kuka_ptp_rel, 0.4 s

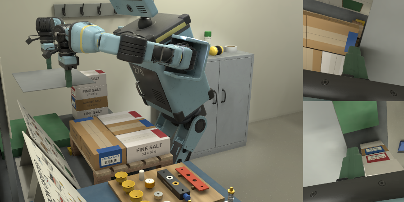R joints 118 52 -75 101 96 -107 56, 492 -286 1086, 2 1 -100, -9 -100 -2, 0. L joints 128 23 -90 88 103 -96 62, 517 86 1085, 1 0 -100, -7 -100 0, 0. Torso joints 436. Base. Camera 937 1412 1453, -50 -81 -31, -85 53 -1

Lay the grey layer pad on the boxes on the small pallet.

R: PTP_REL {A1 2.92, A2 -9.12, A3 -3.17, A4 7.88, A5 4.01, A6 4.06, A7 17.86}
L: PTP_REL {A1 0.27, A2 17.46, A3 0.95, A4 15.27, A5 0.21, A6 -1.54, A7 -2.22}
L: GRIP(0.2)
